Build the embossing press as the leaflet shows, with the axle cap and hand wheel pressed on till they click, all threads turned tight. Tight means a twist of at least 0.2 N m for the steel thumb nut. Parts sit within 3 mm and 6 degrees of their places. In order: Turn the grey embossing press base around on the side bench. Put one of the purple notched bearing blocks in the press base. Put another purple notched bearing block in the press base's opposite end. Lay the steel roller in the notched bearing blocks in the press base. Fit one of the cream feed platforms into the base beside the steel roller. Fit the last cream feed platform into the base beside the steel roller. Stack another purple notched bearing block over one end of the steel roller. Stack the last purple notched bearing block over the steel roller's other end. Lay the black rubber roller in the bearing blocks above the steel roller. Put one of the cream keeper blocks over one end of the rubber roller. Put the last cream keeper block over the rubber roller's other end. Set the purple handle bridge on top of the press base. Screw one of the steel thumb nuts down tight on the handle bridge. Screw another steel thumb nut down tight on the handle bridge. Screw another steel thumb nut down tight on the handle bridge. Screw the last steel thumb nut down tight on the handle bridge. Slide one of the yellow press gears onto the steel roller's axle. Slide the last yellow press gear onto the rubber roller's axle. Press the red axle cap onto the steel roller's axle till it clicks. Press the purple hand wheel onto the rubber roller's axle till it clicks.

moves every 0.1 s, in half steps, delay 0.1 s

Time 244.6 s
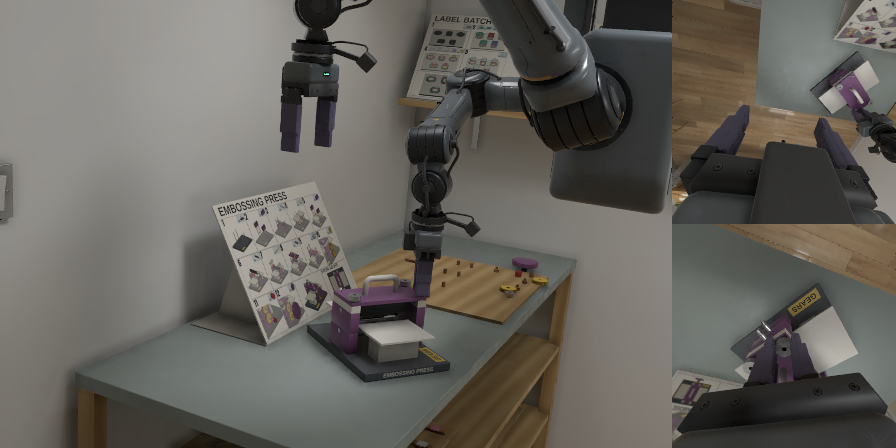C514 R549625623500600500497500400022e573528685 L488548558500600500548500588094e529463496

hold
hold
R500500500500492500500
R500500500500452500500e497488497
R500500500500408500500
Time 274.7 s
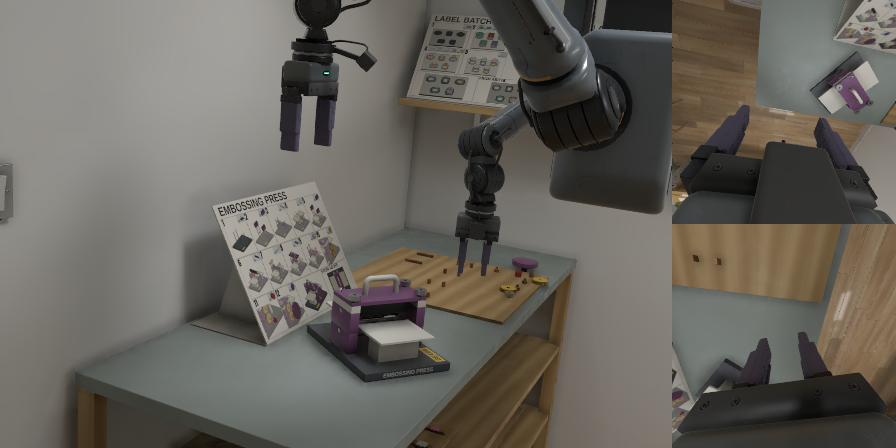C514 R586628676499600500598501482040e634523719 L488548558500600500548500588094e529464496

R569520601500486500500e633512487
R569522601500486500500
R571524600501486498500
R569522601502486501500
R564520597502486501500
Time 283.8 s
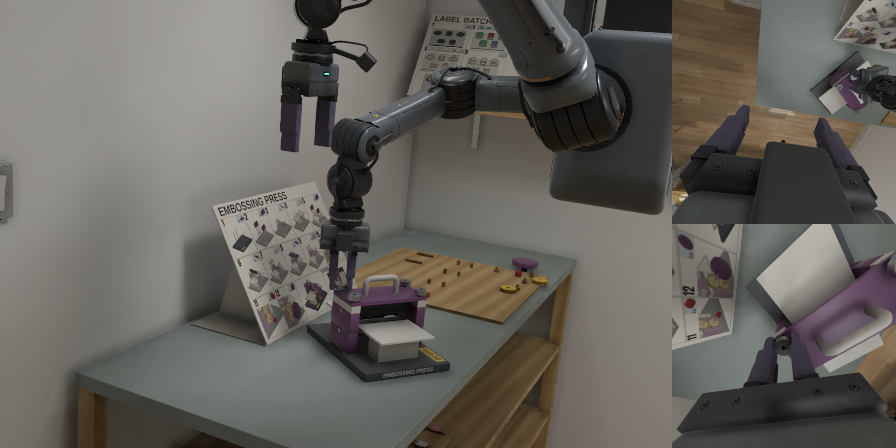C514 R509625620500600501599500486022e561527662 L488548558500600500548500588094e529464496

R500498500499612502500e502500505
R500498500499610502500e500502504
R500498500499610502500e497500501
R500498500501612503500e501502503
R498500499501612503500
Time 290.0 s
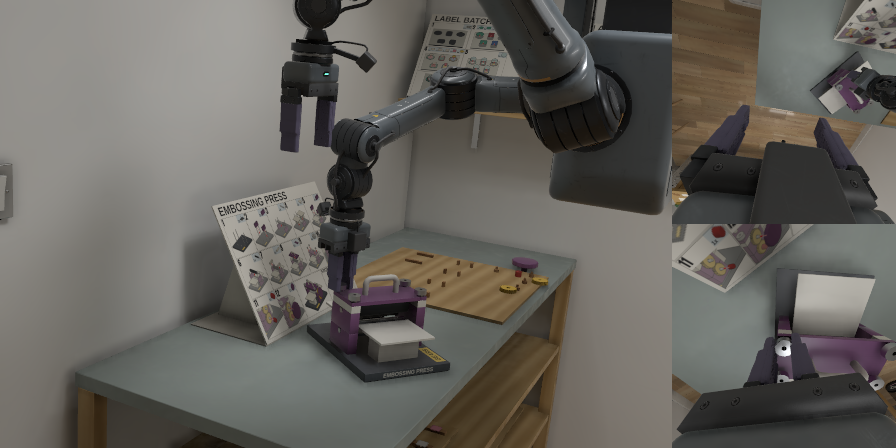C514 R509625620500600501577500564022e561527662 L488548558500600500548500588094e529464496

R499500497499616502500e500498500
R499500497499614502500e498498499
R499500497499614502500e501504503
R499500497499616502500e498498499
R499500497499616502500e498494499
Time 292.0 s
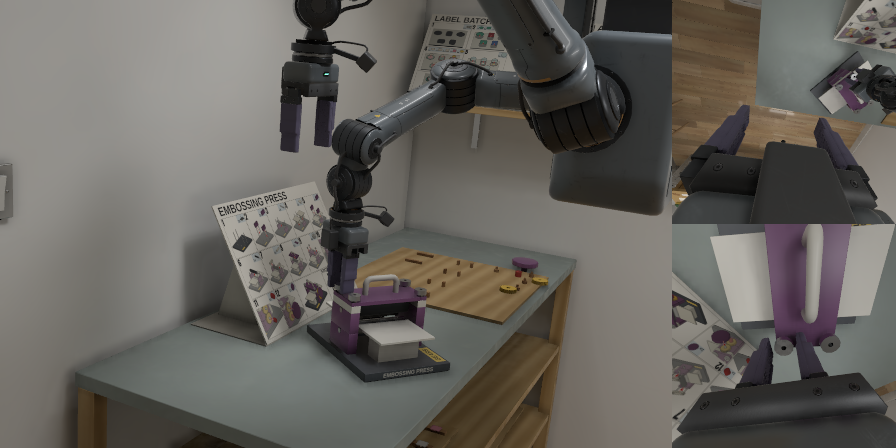C514 R509625620500600501563500422034e560522660 L488548558500600500548500588094e529464496

R500500500500386500500e496462479
R500500500500386500500e498472486
R498500499500386500500e499486493
R500500500501384498500e499496493
R501500498501384498500e500500500
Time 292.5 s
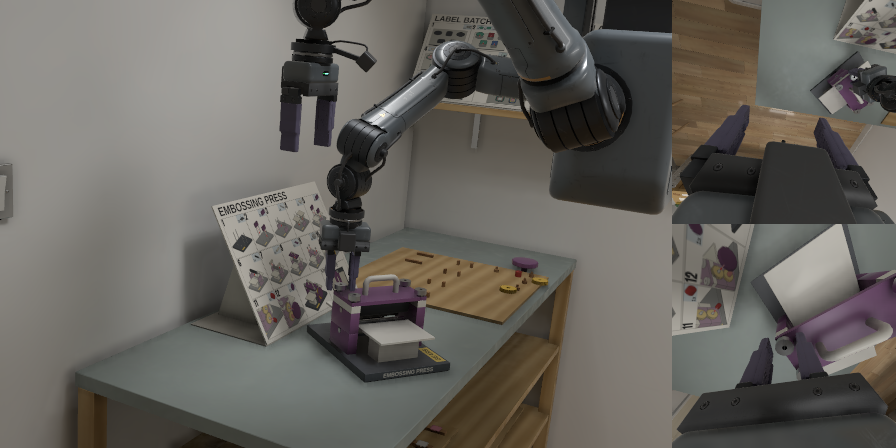C514 R509625620500600501598500521034e560515657 L488548558500600500548500588094e529464496

R499500502500386500500e500502500
R499500502500386500500e501502507
R500500500500386500500e500504500
R500500500501384498500e500498500
R500498500501384498500e500496500
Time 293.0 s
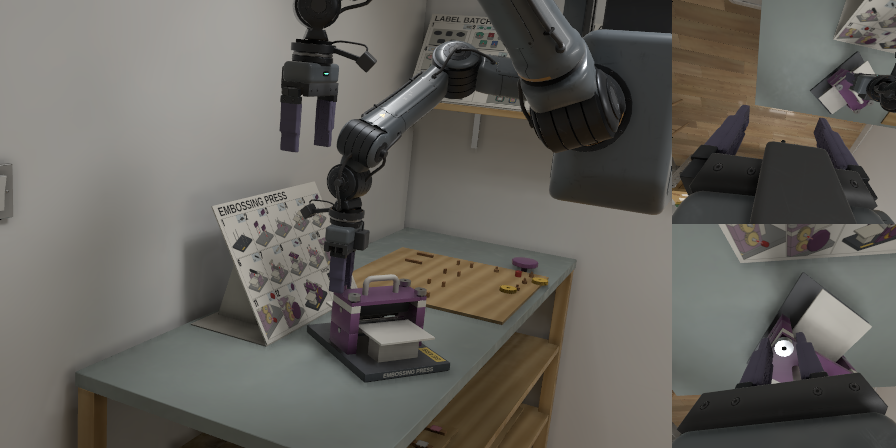C514 R509625620500600501526499597034e560515657 L488548558500600500548500588094e529464496

R500500500501386498500e500498500
R500502500501386498500e500500500
R500500500498384499500e501500503
R500498500498384499500e501500503
R500500500501386498500e500498500
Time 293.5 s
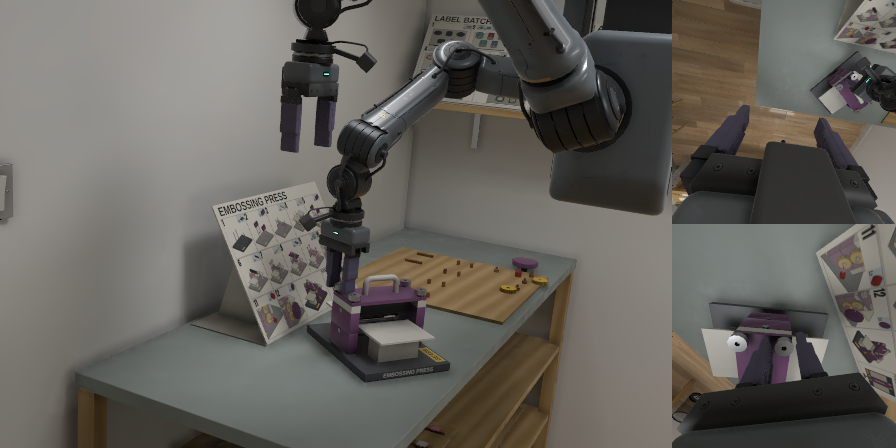C514 R509625620500600500425499566034e560515657 L488548558500600500548500588094e529464496

R500500500501386498500e499500497
R500500500500384500500e500498500
R500500500500384500500
R500500500501394498466
R500500500501434498500
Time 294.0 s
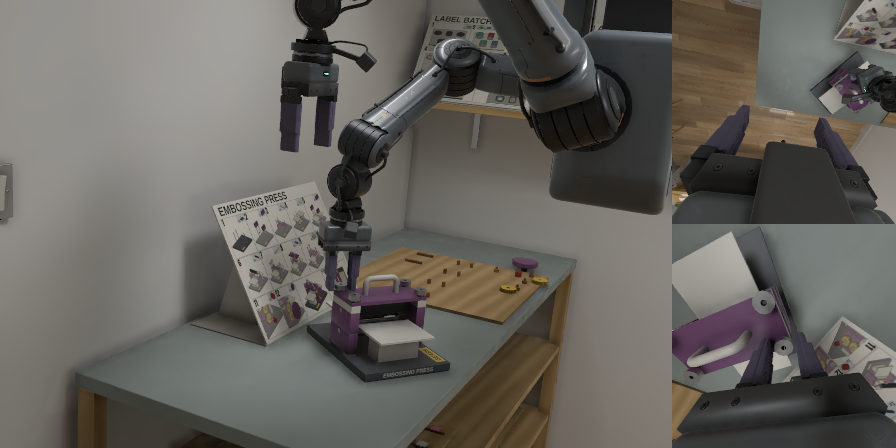C514 R509625620499600501407500463034e560513655 L488548558500600500548500588094e529464496

hold
R499500502500498500500
hold
hold
hold
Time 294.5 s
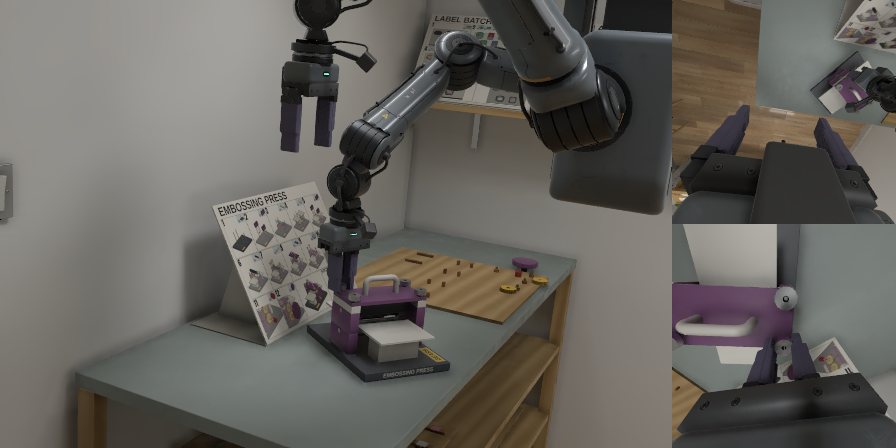C514 R509625620500600501422501438023e559511653 L488548558500600500548500588094e529464496

hold
R498500499499548502500
R498500499499598502500
R498500499499614502500
R499500497499614502500
R499500497499616502500
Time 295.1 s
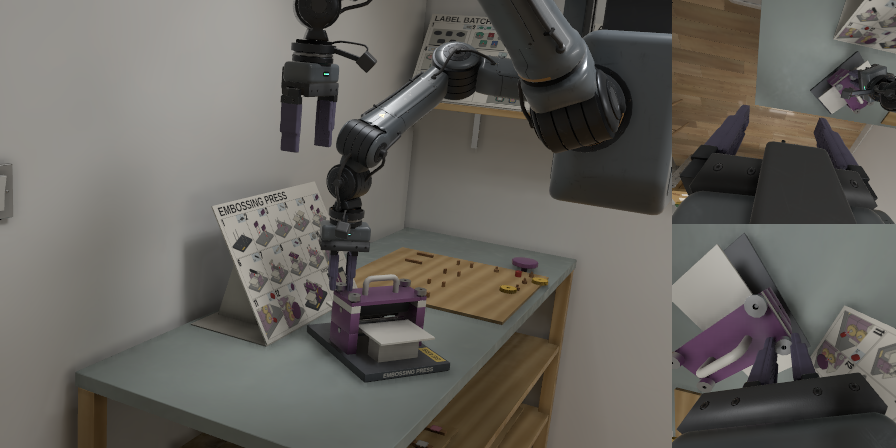C514 R509625620500600501400500502022e560516657 L488548558500600500548500588094e529464496

R499500497499616502500
R499500497499614502500
R499500497500614504500
R496500498500616504500
R496500498499616502500e504518506
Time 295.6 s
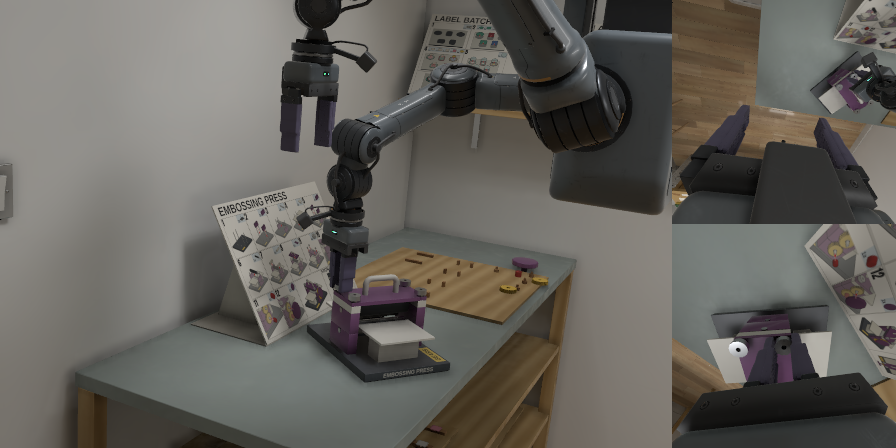C514 R509625620500600501457499590022e561525661 L488548558500600500548500588094e529464496

R498500499499616502500e498496499
R498500499499614502500e501498503
R498500499501614503500e498502499
R498500499501616503500e502500501
R498500499499616502500e499500502
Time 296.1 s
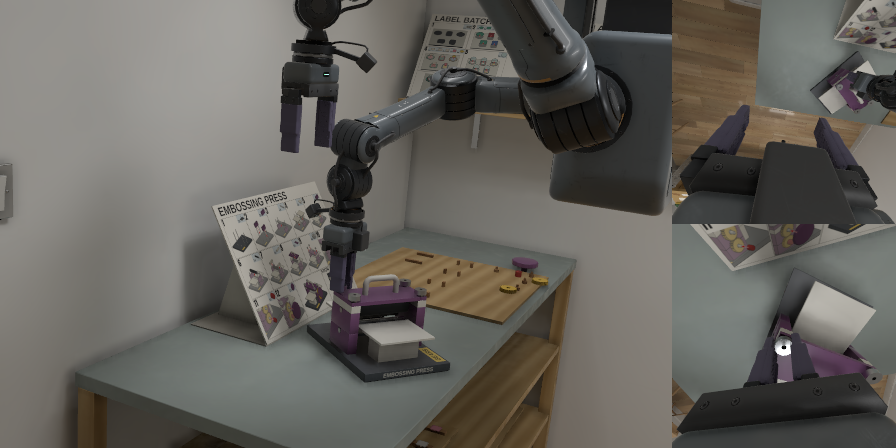C514 R509625620500600501561499579022e561528662 L488548558500600500548500588094e529464496

R498500499499614502500e501502503
R498500499499614502500e498498499
R498500499499616502500e498498499
R498500499501616503500e500504500
R498500499501616503500e502500501
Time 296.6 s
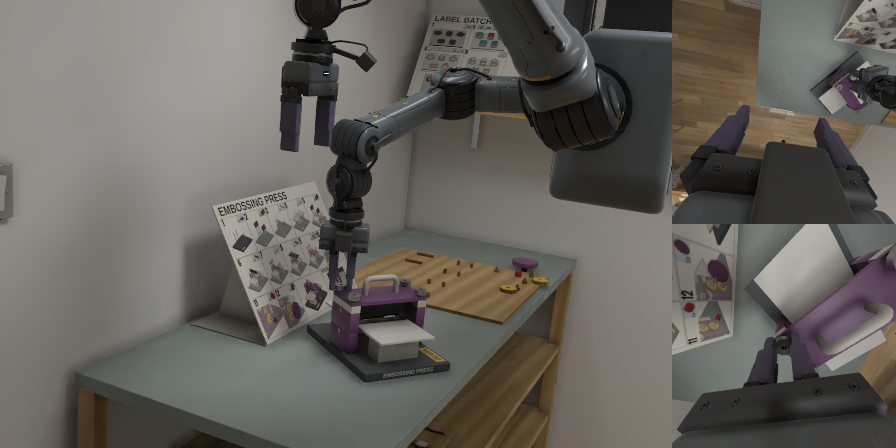C514 R509625620500600501598500481022e561527662 L488548558500600500548500588094e529464496

R500500500499614502500e499496502
R500500500499614502500e502502505
R500500500499616502500e502502505
R500500500501616503500e503504503
R500500500502614501500e501504498
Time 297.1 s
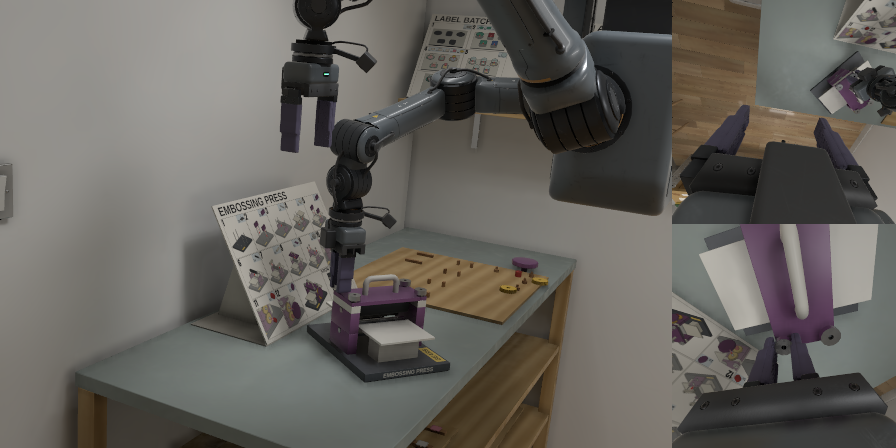C514 R509625620500600500538500408022e561528662 L488548558500600500548500588094e529464496

R500500500500608500512
R501500498500568500500
hold
hold
R500500500
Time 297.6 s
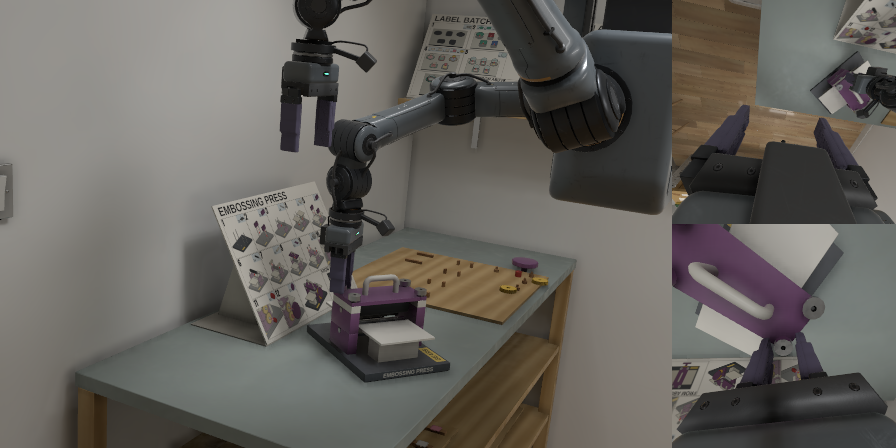C514 R509625620500600501466501406034e561531663 L488548558500600500548500588094e529464496

hold
R499500502500492500500
R500500500500452500500e497480497
R500500500500408500500
R500498500500388500500
R500500500500386500500e495464491
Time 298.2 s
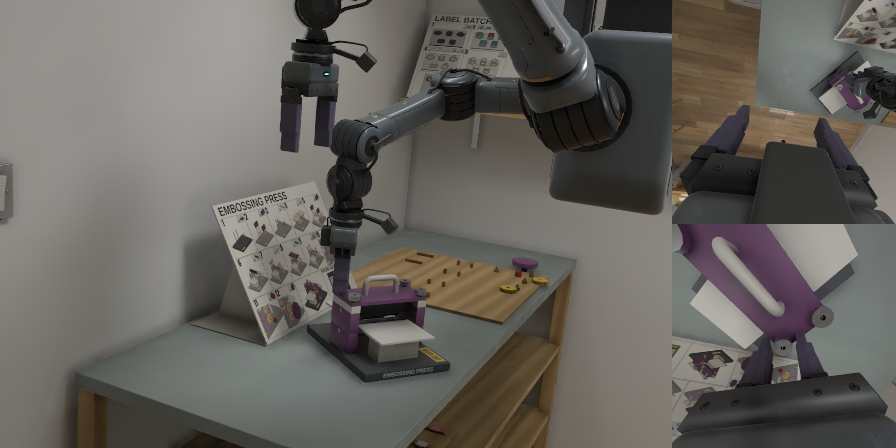C514 R509625620500600501502501400034e561527662 L488548558500600500548500588094e529464496

R500500500501384498500
R500500500501384498500
R500498500500386500500e498464486
R500500500500386500500
R499500502501386498500e498478486
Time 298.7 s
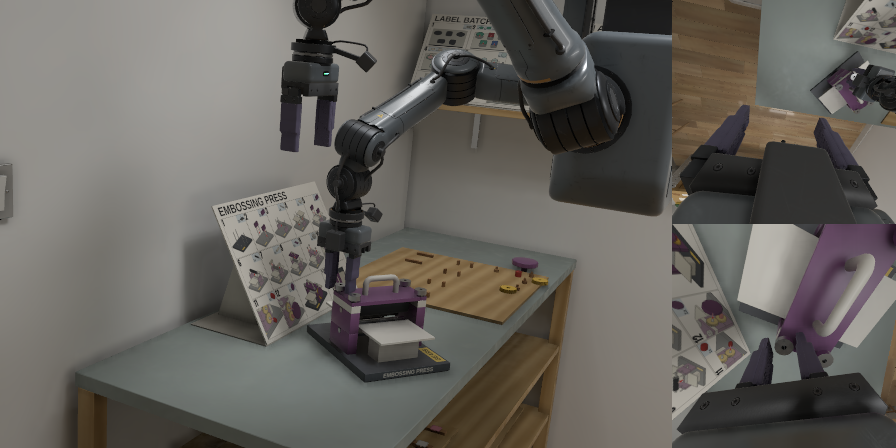C514 R509625620500600501585501447034e560518658 L488548558500600500548500588094e529464496

R500500500501386498500e499494493
R500498500500384500500e501500503
R502500501500384500500e501504507
R500500500501386498500e500504504
R498500499501386498500e499500497
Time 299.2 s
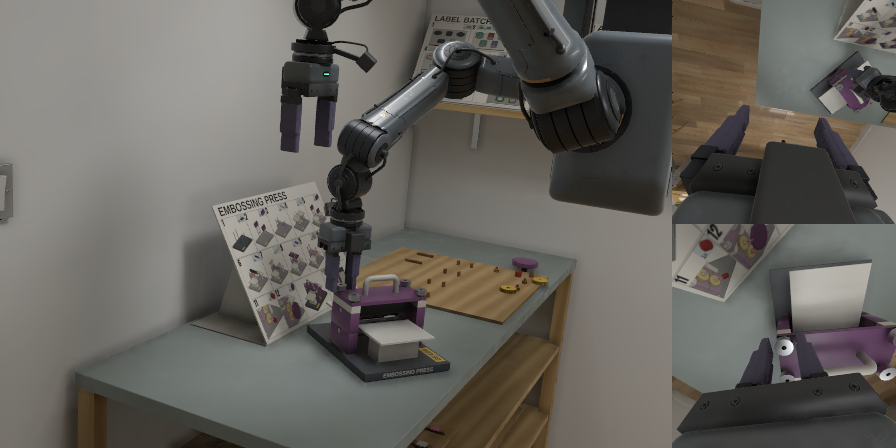C514 R509625620499600501585500552034e560515657 L488548558500600500548500588094e529464496

R501500498501384498500e500496500
R500500500500384500500e501496503
R500502500498386499500e501498503
R499500502501386498500e500500500
R499498502501384498500e500498500
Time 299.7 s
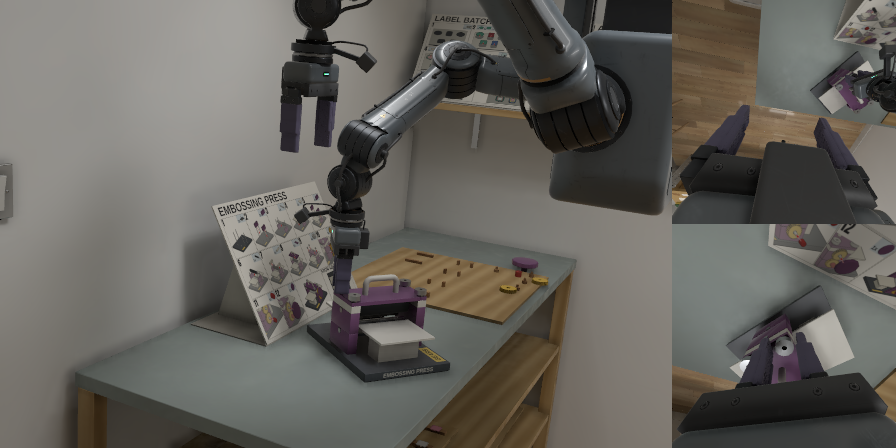C514 R509625620499600501493499600034e560515657 L488548558500600500548500588094e529464496

R501500498501384498500e499500497
R500500500500384500500e500498500
R500500500500386500500e501498503
R499500502501386498500e500506504
R500500500501384498500
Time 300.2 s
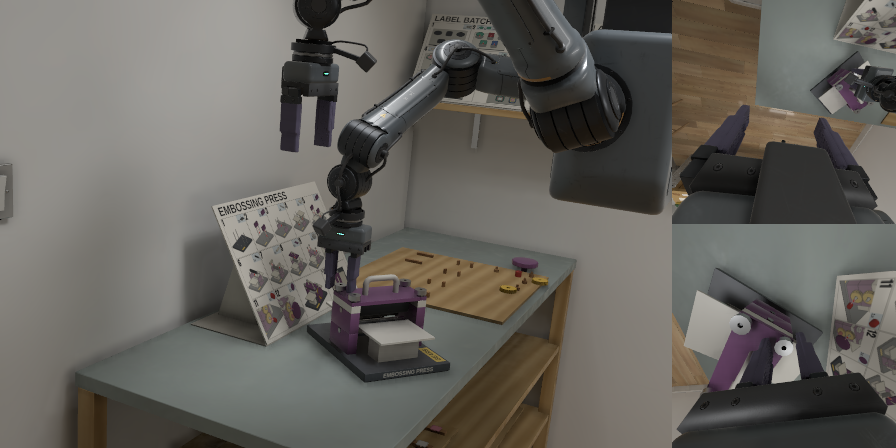C514 R509625620499600501404499528034e560515657 L488548558500600500548500588094e529464496

R498500499499384497500
R500500500501392498466
R500500500500434500500
hold
hold
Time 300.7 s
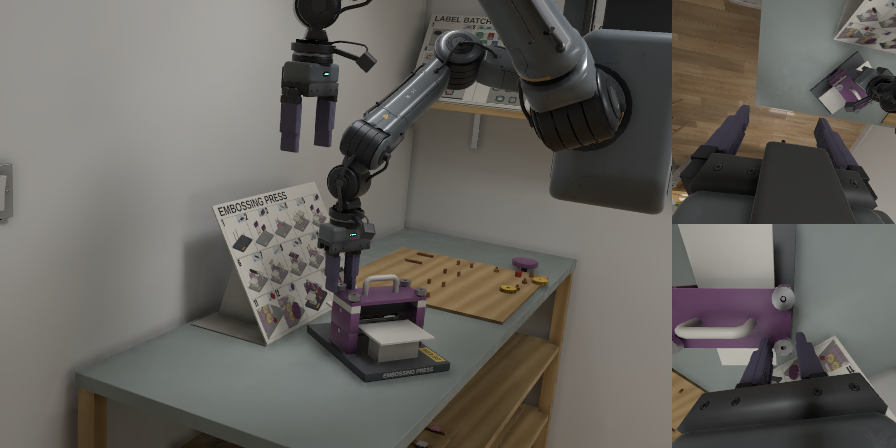C514 R509625620500600501419500441034e559510653 L488548558500600500548500588094e529464496

R500500500500500500500
hold
hold
hold
R499500497500548500500e502524521
R499500497499598502500e502546534
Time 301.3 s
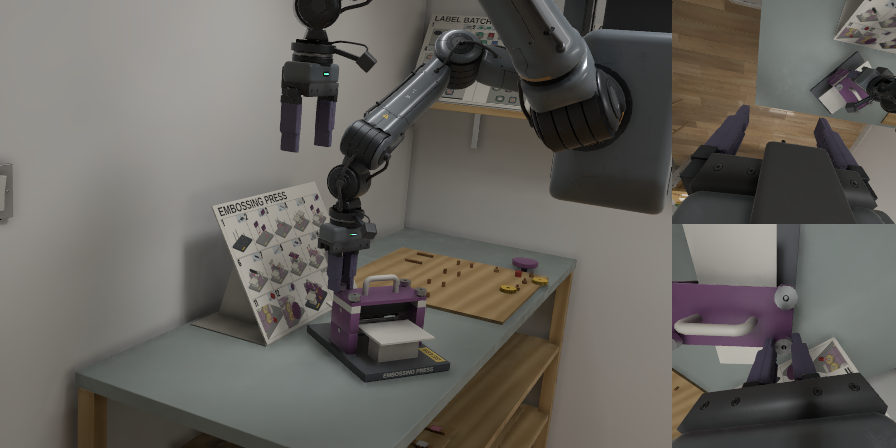C514 R509625620500600501422500438023e559510653 L488548558500600500548500588094e529464496

R499500497499616502500
R499500497497616501500
R499500497499616502500
R498500499499616502500
R498500499499616502500
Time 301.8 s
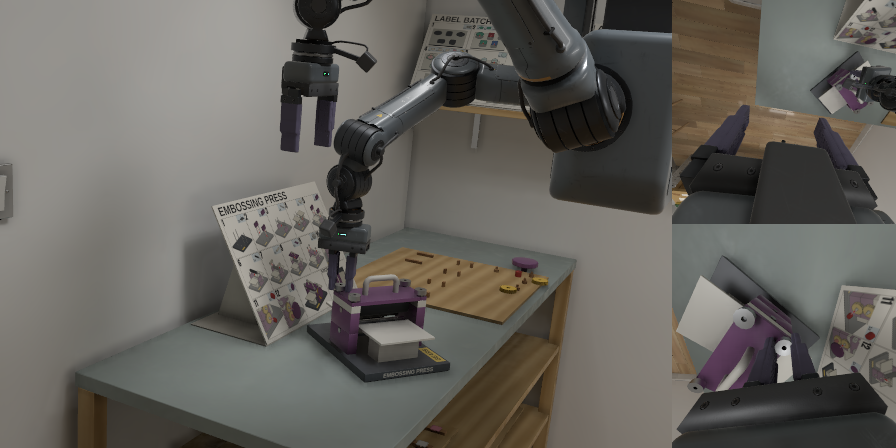C514 R509625620500600501406500535022e560521659 L488548558500600500548500588094e529464496

R498500499499616502500e504526511
R500500500499614502500
R500500500501614503500e502512505
R500500500501614503500e501504503
R500500500499616502500e499496502
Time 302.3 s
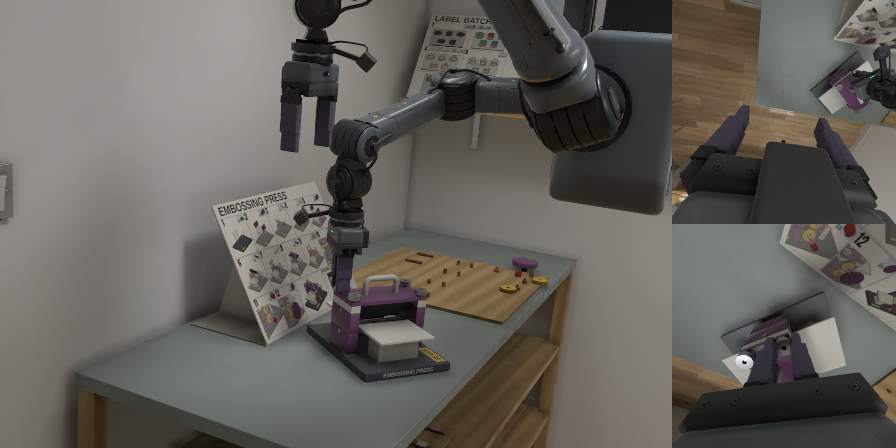C514 R509625620500600501488499599022e561528662 L488548558500600500548500588094e529464496

R500500500499616502500e496498498
R501500498500614500500e502506501
R499500497500616500500e503500499
R499500497499616502500e498498499
R499500497499614502500e498498499
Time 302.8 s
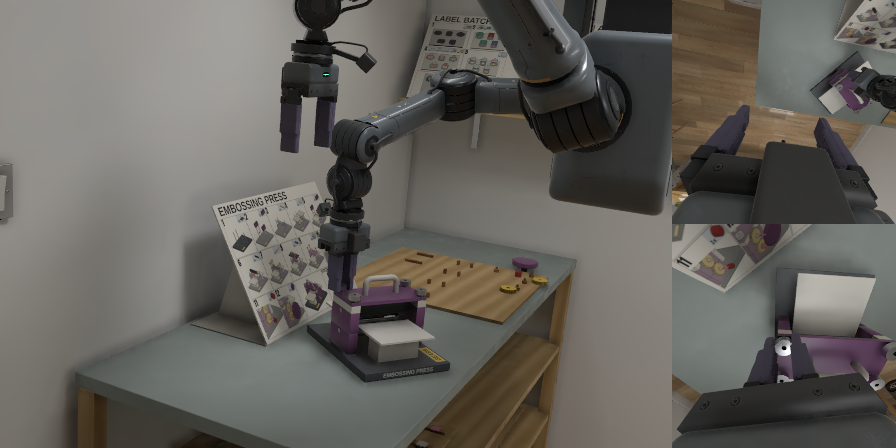C514 R509625620500600501583500555022e561528662 L488548558500600500548500588094e529464496

R499500497499614502500e498498499
R499500497499616502500e498496499
R499500497499616502500e499504502
R499500497501616503500e500504500
R498500499501616503500e500498500
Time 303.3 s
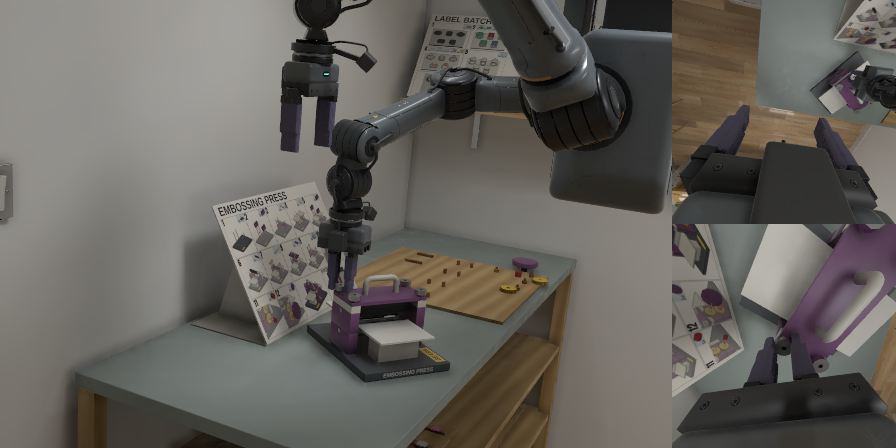C514 R509625620500600501592500461022e561528662 L488548558500600500548500588094e529464496

R498500499499614502500e499500502
R498500499499614502500e499502502
R498500499501616503500
R498500499501608503512
R498500499499566502500
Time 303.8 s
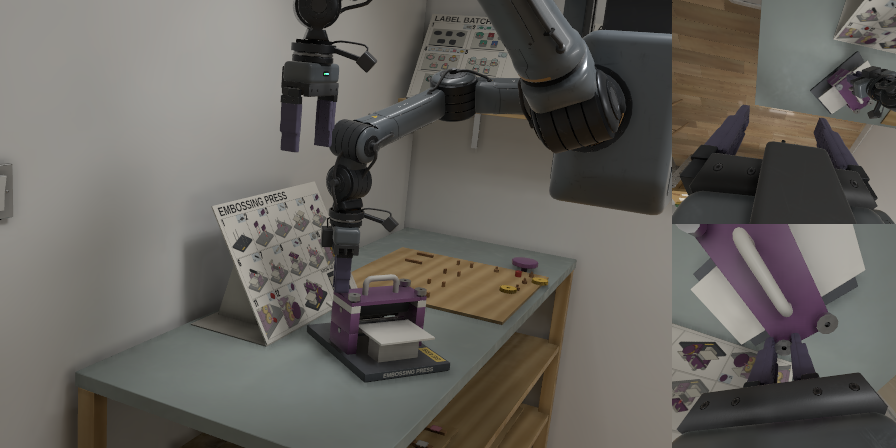C514 R509625620500600501495501400022e561529662 L488548558500600500548500588094e529464496

R498500499499522502500
hold
R498500499500500500500
hold
R500500500500492500500
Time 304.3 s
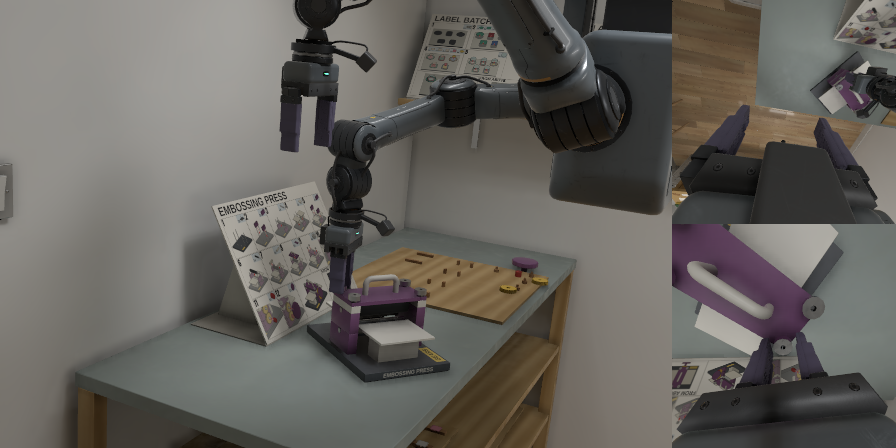C514 R508625620500600501466500406034e562532663 L488548558500600500548500588094e529464496

R502500501500450500500e498480499
R502500501500408500500
R500500500500388500500
R500500500501386498500e497466488
R500500500501386498500
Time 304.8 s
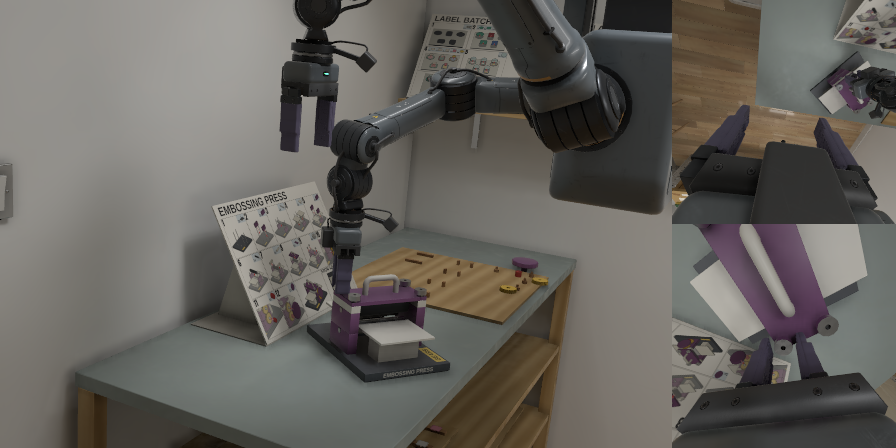C514 R509626620500600501524501403034e561527662 L488548558500600500548500588094e529464496

R498498499500384500500
R499500502500384500500e497462488
R499500502501386498500
R500500500501386498500
R500500500500386500500e500486496
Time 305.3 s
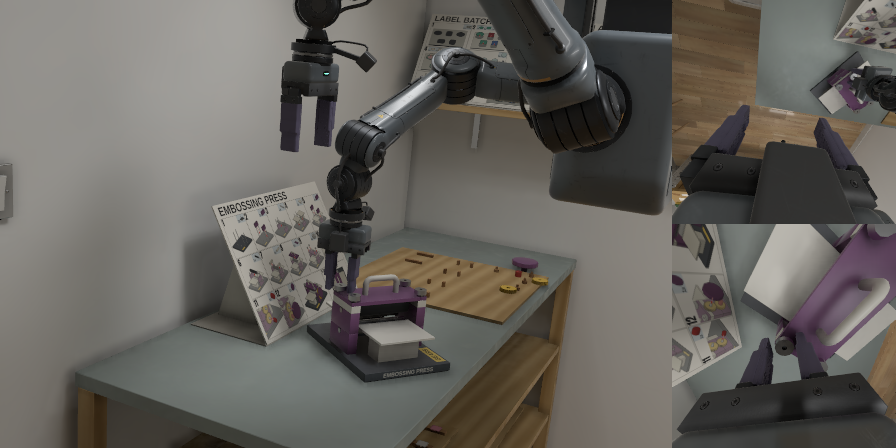C514 R509626620500600501597500478034e560517658 L488548558500600500548500588094e529464496

R502500501500384500500e501496503
R500500500501384498500e500498500
R498498499501386498500e499500497
R500498500501386498500e500500500
R500500500500386500500e501500503
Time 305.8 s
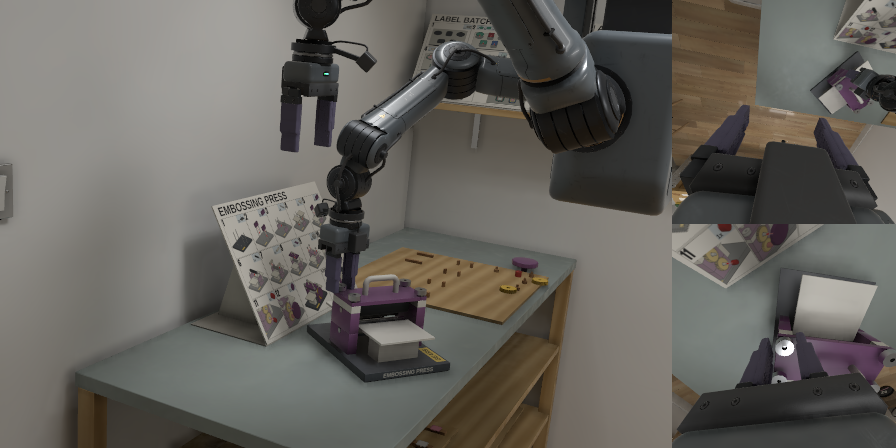C514 R508625620500600501564499577034e560515656 L488548558500600500548500588094e529464496

R500502500498384499500e501498503
R500500500501384498500e500496500
R500500500501386498500e499500497
R501500498501386498500e500502504
R500500500500384500500e501504507
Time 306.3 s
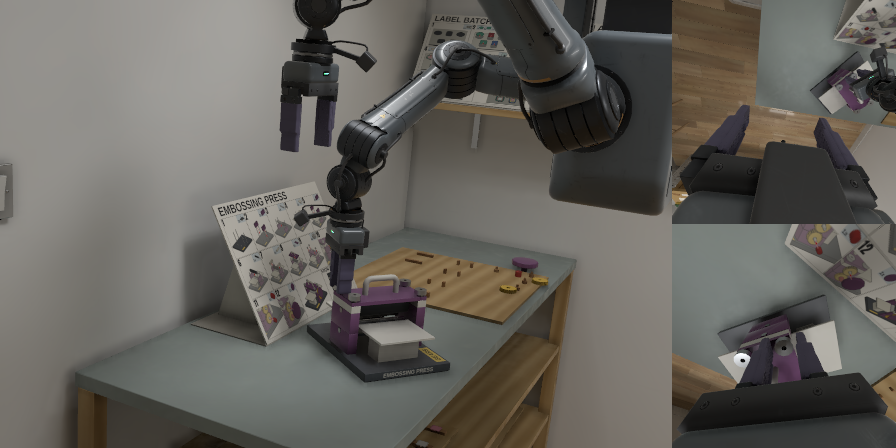C514 R509625620500600501461499592034e559515656 L488548558500600500548500588094e529464496

R500500500500384500500e501500503
R500500500501384498500e499496493
R500500500501386498500e499496493
R500500500499386497500e500498500
R502500501499384497500e500490496
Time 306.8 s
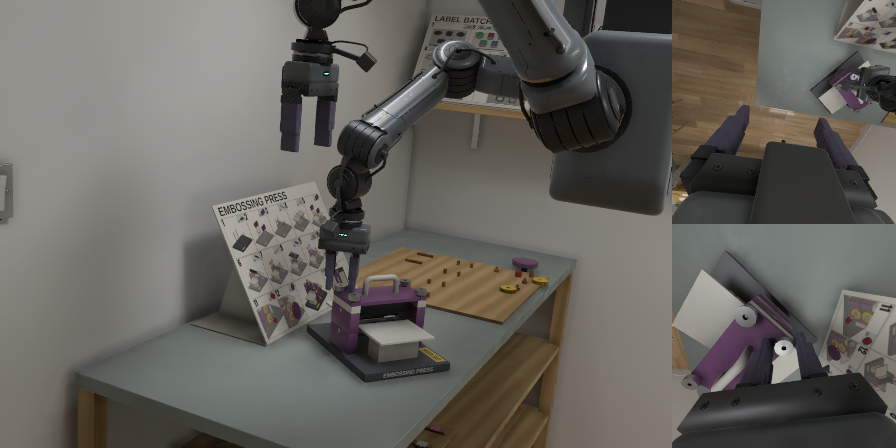C514 R508625620500600501400499507034e560515656 L488548558500600500548500588094e529464496

R499500502500392500466
R498500499500434500500
R500500500500478500500
hold
hold
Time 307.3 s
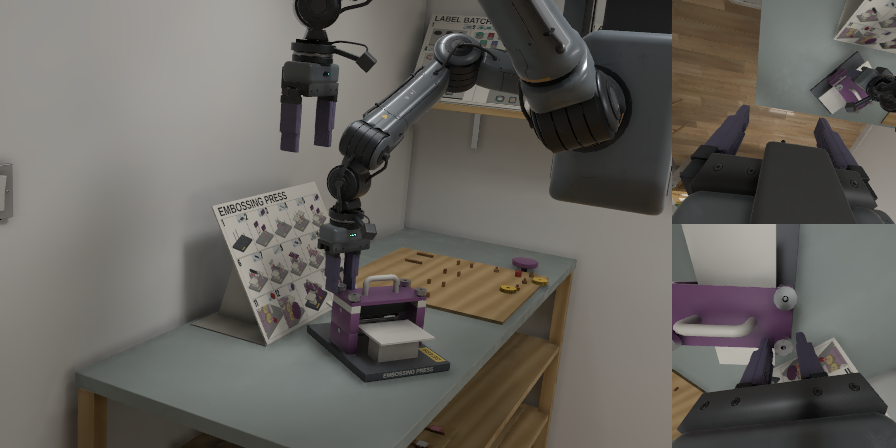C514 R509625620500600501422500438034e559511654 L488548558500600500548500588094e529464496

hold
hold
hold
R498498499500546500500
R498500499500592500500
R498500499499606502500
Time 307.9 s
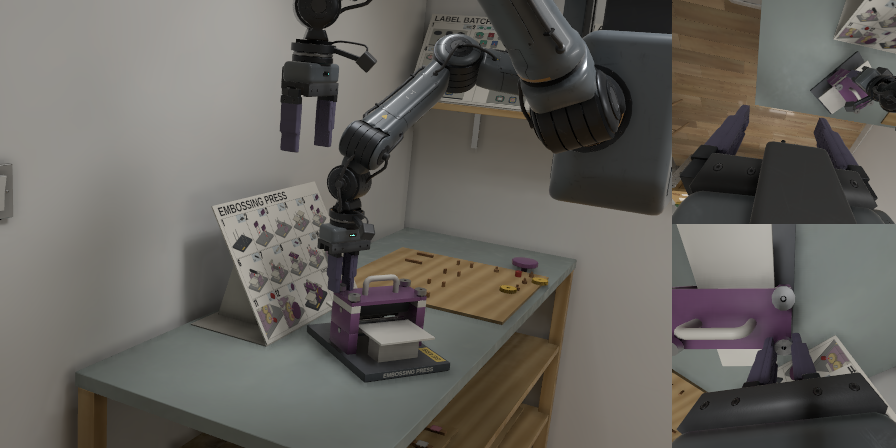C514 R509626620500600501419500442023e559513655 L488548558500600500548500588094e529464496

R498500499499608502500
R498500499499608502500
R499500497499608502500
R499500497499608502500
R498500499499608502500
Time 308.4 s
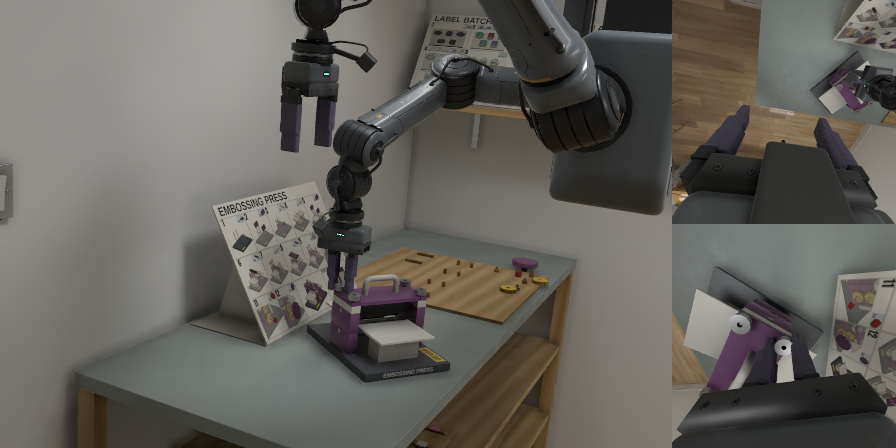C514 R509626620500600501412500548023e560522660 L488548558500600500548500588094e529464496

R498498499499606502500
R498498499499606502500e503514508
R498500499499608502500e499504502
R498500499501608503500e500504500
R500500500502608501500e501502498
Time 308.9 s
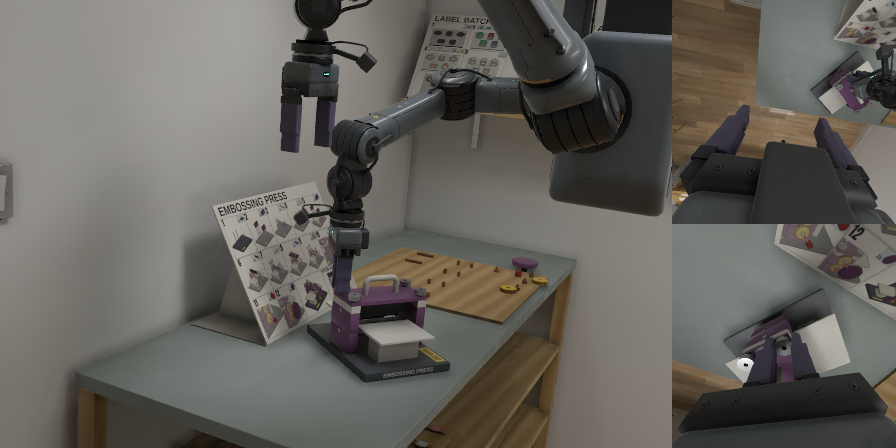C514 R509626620500600500495500600023e561528662 L488548558500600500548500588094e529464496

R500500500500602500500e497500497
R498500499500578500500
R498500499500552500500e501496498
R499498497500540500500
R499498497500536500500
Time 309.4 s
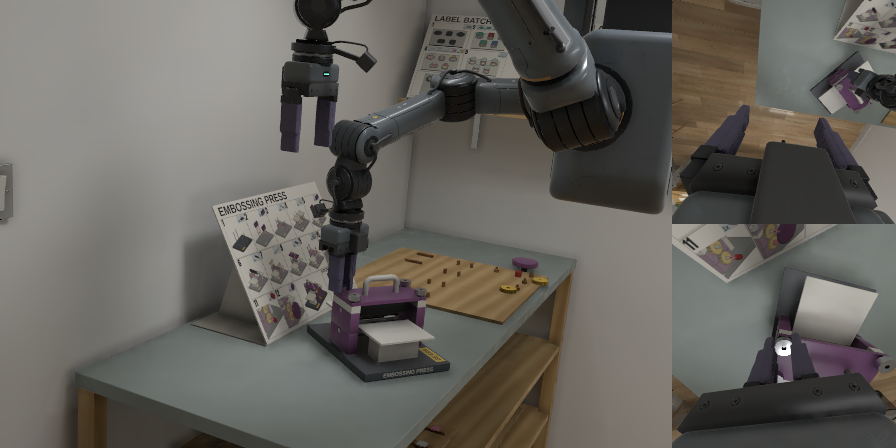C514 R509626620500600500569500572022e561528662 L488548558500600500548500588094e529464496

R499498497500536500500e499498497
R498498499500538500500e500484496
R498498499499538502500
R499498497501536503500
R499498497500536500500
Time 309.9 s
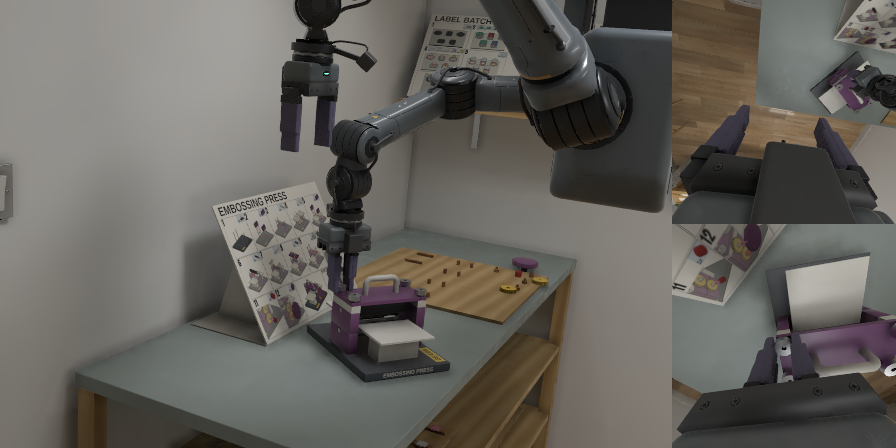C514 R509626620500600500590500543022e561527662 L488548558500600500548500588094e529463496

R499498497500538500500e502500501
R499498497500538500500e499490497
R499498497499534502500
R499498497499526502500
R499498497500518500500
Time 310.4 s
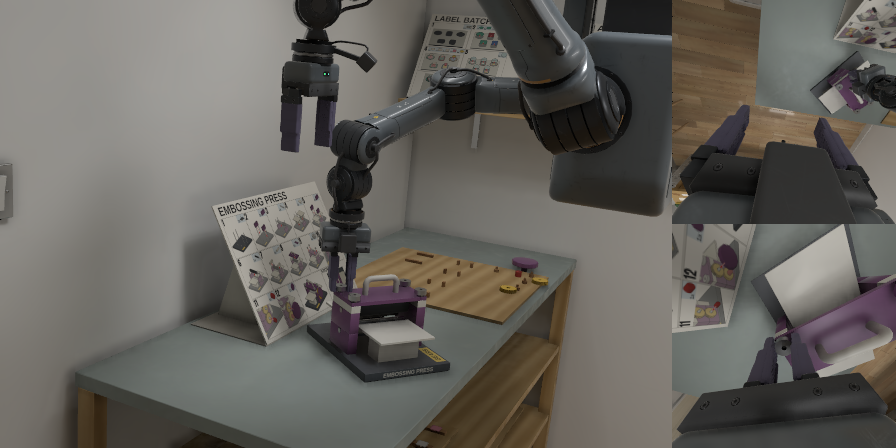C514 R509626620500600501599500510022e561528662 L488548558500600500548500588094e529464496

R498498499500514500500
R498498499498514499500
R500500500500500500500
hold
hold
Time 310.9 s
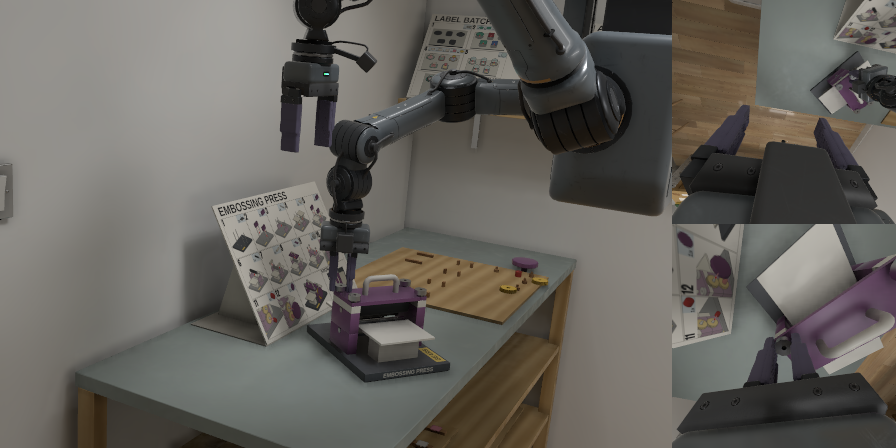C514 R509626620500600501600500500022e561529662 L488548558500600500548500588094e529464496

hold
hold
R500500500500504500500
R498500499499530502500e498490499
R498500499497562501500
R498500499499576502500e500498500
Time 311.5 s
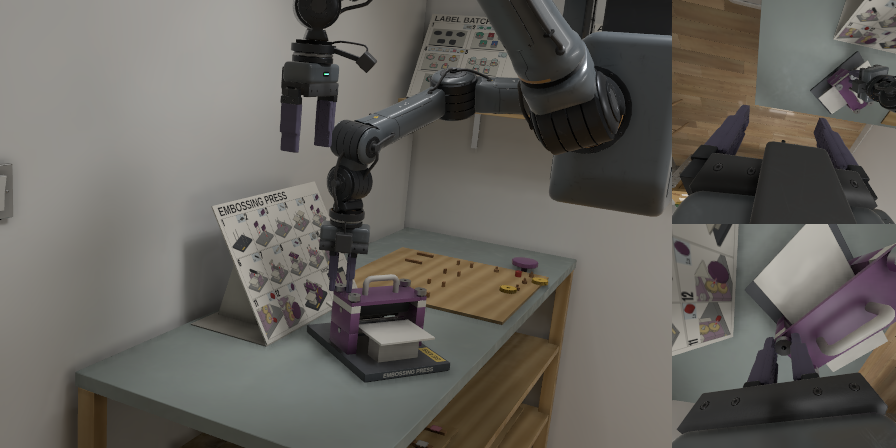C514 R509626620500600501599500486022e561528662 L488548558500600500548500588094e529464496

R498500499499572502500
R500500500500546500500
R499500502500518500500
hold
hold
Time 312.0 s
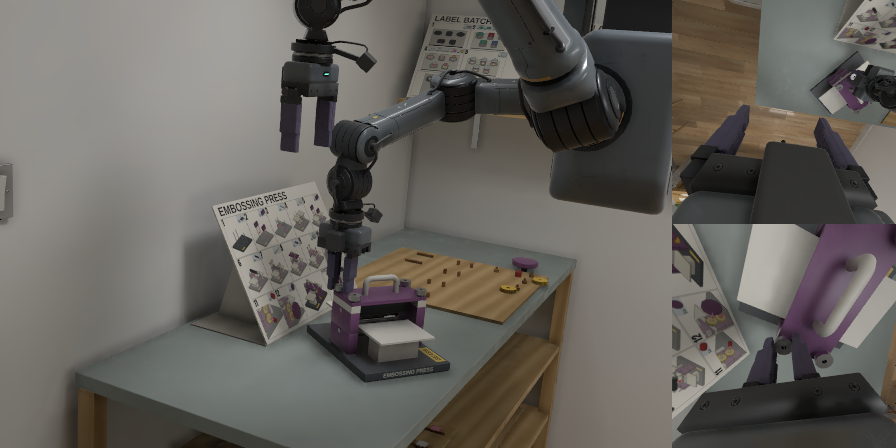C514 R509626620500600501585501448024e561529662 L488548558500600500548500588094e529464496

hold
R499500502500502500510
hold
hold
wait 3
R501494498
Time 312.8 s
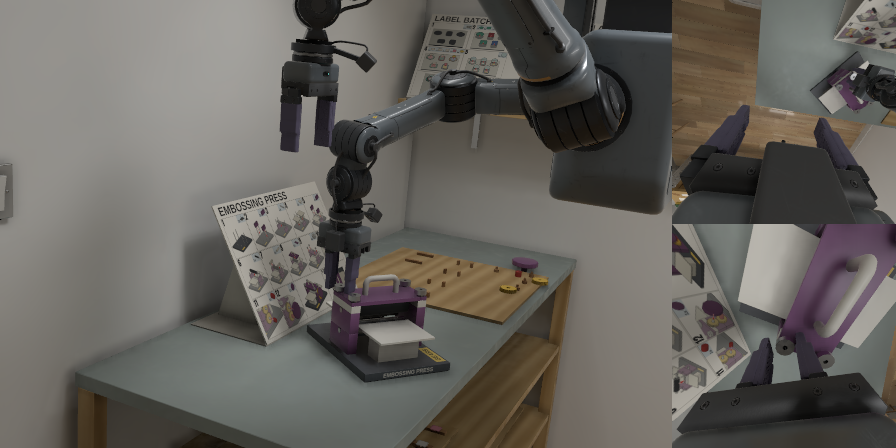C514 R508626620500600501585501447034e561529662 L488548558500600500548500588094e529464496

R504470502500498500500e499468506
R507450514500492500500e503440519
R526464553502474496500e517448549
R548492589501456494500e533468574
R562510611501444492500e544474588
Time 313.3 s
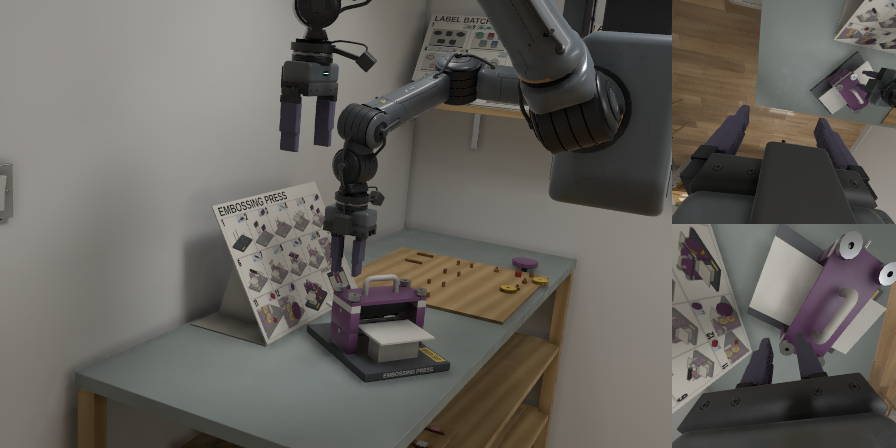C514 R513618628501600501591500459034e563520667 L488548558500600500548500588094e529464496

R565514615499440493522e551476586
R569518614499440493500e554478579
R575518612500440491500
R579518608500438491500
R585518604499438493500
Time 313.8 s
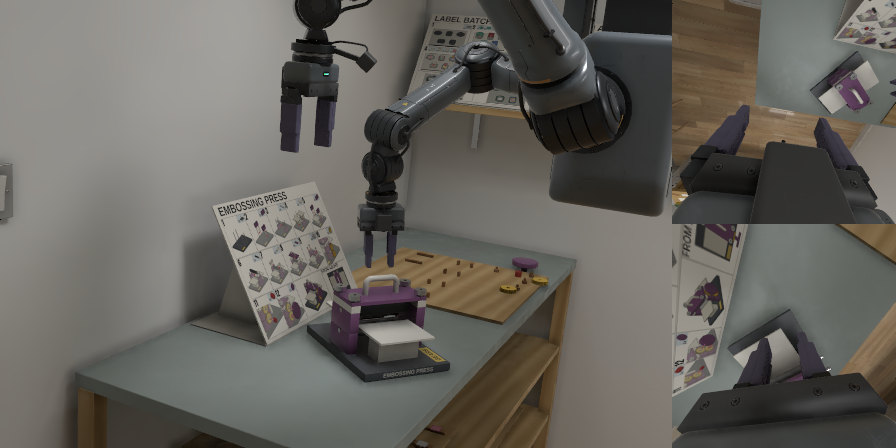C514 R532623659507600503599493515045e577513690 L488548558500600500548500588094e529464496

R589518599497440492500e575500568
R593518596498440490500e586520572
R593518596497438492500e593528566
R595518595495438491500e602530561
R593516596496440489500e599526549
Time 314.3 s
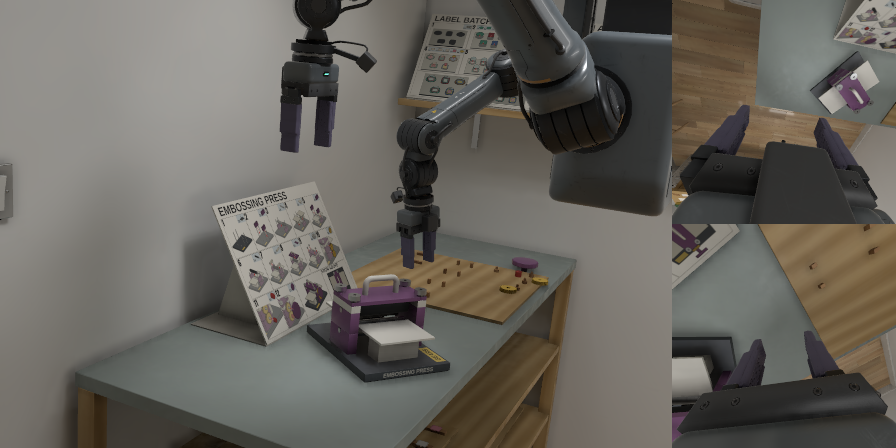C514 R558627686511599505573488567056e600515709 L488548558500600500548500588094e529464496

R594518594496440489500e600520540
R599516592493440490500e603514533
R601516587491440490500e603518524
R606518580492438488500e604520518
R611516574492438488500
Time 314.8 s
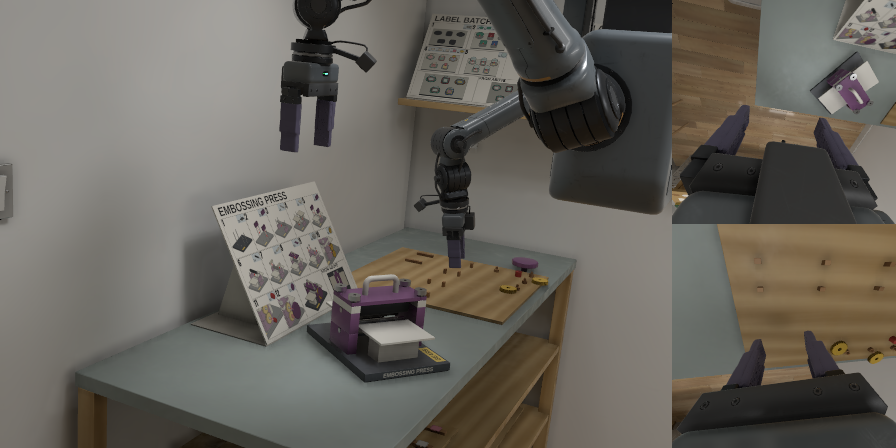C514 R582632709516598507529488595056e629521719 L488548558500600500548500588094e529464496

R611514574491440490500e607514502 Le501498498
R612516572491440490500e605516495
R610516567491442490500e595516488
R598518561491448490500e577516484
R564530542494466493500e542514490
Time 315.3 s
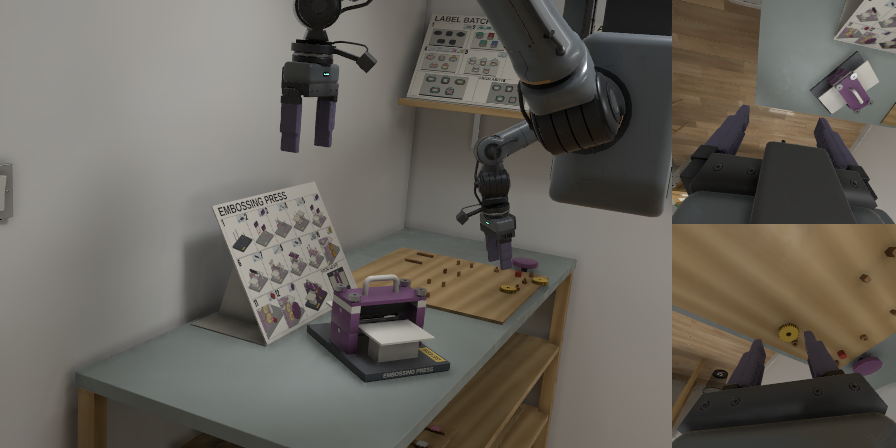C514 R616637730522597510467497594056e657525718 L488548558500600500548500588094e529465496

R530540520497484497500e508514497
R508528506501494498500
hold
hold
hold
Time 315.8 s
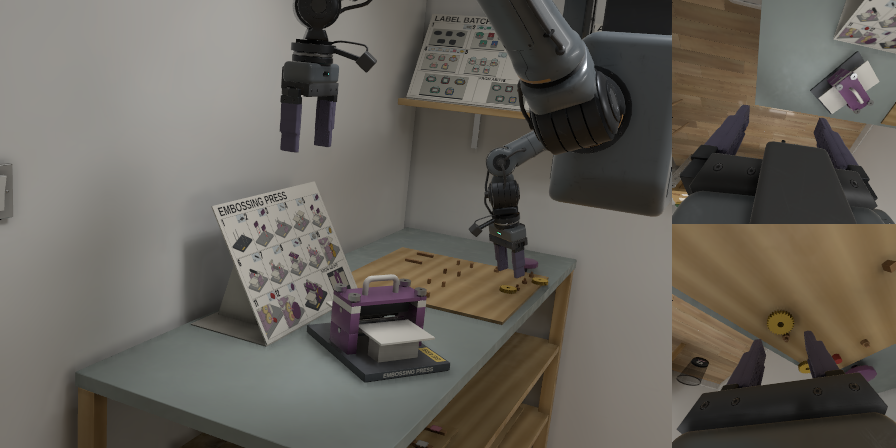C514 R623643734524597511456500590056e662528717 L488548558500600500548500588094e529464496

hold
R499518497
R500538496
R502542495
R501536498e487518501
R500528500
